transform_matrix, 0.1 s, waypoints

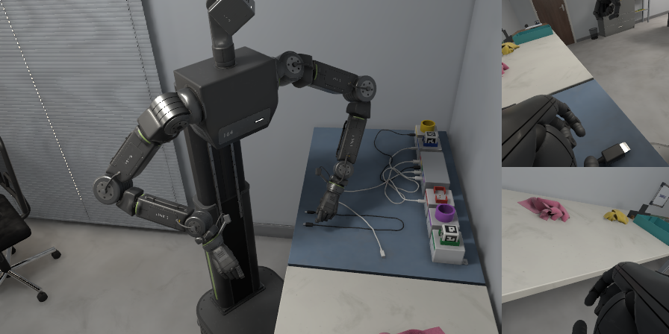R 315 -196 106, 6 34 -94, 98 -17 0, 10, tips 14 23 91, 14 56 92, 5 37 62, -8 34 55, -18 33 50. L 234 193 41, -33 -30 -90, -68 73 0, 15, tips 14 -20 90, 14 -59 92, 6 -37 63, -8 -34 56, -17 -33 50. Base. Camera 1139 -626 1152, -69 43 -58, 58 81 -9
right matrix: 0.164 0.985 0.059 0.315 0.925 -0.174 0.339 -0.196 0.344 -0.001 -0.939 0.106; gripper: 0.010; thumb: 0.014 0.023 0.091; index: 0.014 0.056 0.092; middle: 0.005 0.037 0.062; ring: -0.008 0.034 0.055; little: -0.018 0.033 0.050
left matrix: -0.652 -0.684 -0.326 0.234 -0.614 0.729 -0.302 0.193 0.445 0.003 -0.896 0.041; gripper: 0.015; thumb: 0.014 -0.020 0.090; index: 0.014 -0.059 0.092; middle: 0.006 -0.037 0.063; ring: -0.008 -0.034 0.056; little: -0.017 -0.033 0.050
base: 0.000 0.000 0.000

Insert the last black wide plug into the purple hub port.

right index: 0.014 0.057 0.092; little: -0.018 0.033 0.049
left matrix: -0.649 -0.689 -0.324 0.233 -0.619 0.725 -0.303 0.191 0.443 0.004 -0.896 0.037; index: 0.013 -0.059 0.092; little: -0.018 -0.033 0.050
